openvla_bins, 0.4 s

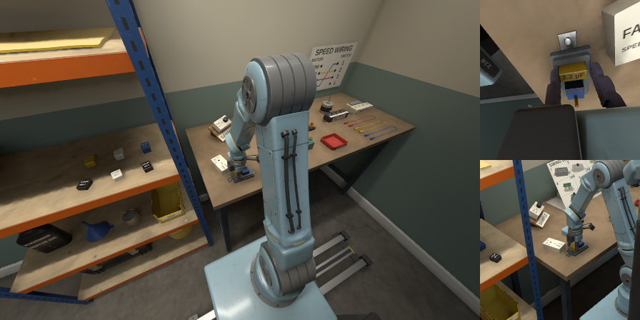R -8 69 717, 0 71 71, -41 -64 65, 41. Camera 595, 0 -70 -71

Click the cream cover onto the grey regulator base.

128 122 121 128 129 129 159
